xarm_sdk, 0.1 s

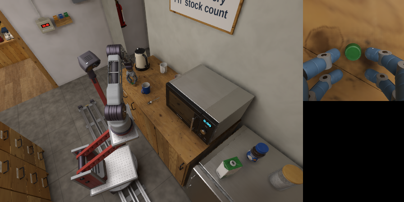R 462 569 900, 0 -1 -100, -77 63 0, 36, tips 18 -27 146, 18 25 146, -18 25 146, -18 -25 146. Base. Camera 338 -694 1978, 15 64 -75, 94 -33 -9
arm.set_servo_cartesian([462.2, 569.1, 900.2, -179.9, -0.4, -129.2])
arm.set_gripper_position(240)
arm.move_thumb(18.2, -26.7, 146.3)
arm.move_index(18.4, 24.8, 146.2)
arm.move_middle(-18.4, 25.1, 146.1)
arm.move_ring(-18.4, -25.3, 146.1)
base.move(0.0, 0.0, 0.0)

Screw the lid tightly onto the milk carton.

arm.set_servo_cartesian([462.1, 569.4, 893.8, -180.0, -0.3, -129.2])
arm.set_gripper_position(256)
arm.move_thumb(18.2, -26.8, 146.3)
arm.move_index(18.4, 27.0, 146.3)
arm.move_middle(-18.4, 27.3, 146.2)
arm.move_ring(-18.4, -27.2, 146.2)
base.move(0.1, -0.2, 0.0)
